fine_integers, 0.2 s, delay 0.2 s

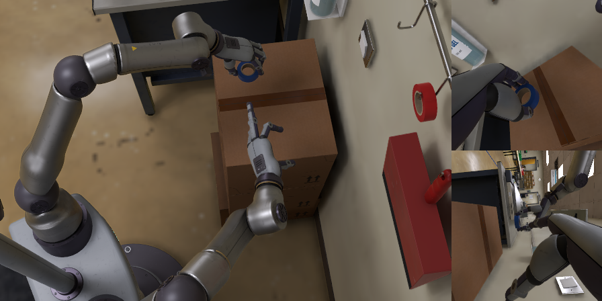R 624 20 1036, 74 31 -60, -14 94 31, 106, tips 17 -12 136, 31 135 127, 5 170 111, -14 75 133. L 645 266 1004, 0 0 -100, -97 25 0, 53, tips 12 -43 137, 28 -111 138, 6 -113 140, -19 -129 130. Camera 282 -422 2342, 15 34 -93, 89 -46 -2
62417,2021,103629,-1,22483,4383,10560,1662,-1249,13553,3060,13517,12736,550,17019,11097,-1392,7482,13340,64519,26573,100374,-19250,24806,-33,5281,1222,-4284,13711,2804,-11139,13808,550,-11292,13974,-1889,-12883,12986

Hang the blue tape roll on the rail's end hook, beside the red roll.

65253,8225,96961,54,21453,6915,10560,1639,-1213,13572,3008,13529,12754,550,16992,11057,-1402,7465,13336,64540,26560,100379,-19253,24813,-39,3825,1603,-7211,12471,2714,-9829,14069,550,-9338,14050,-1864,-12903,12978
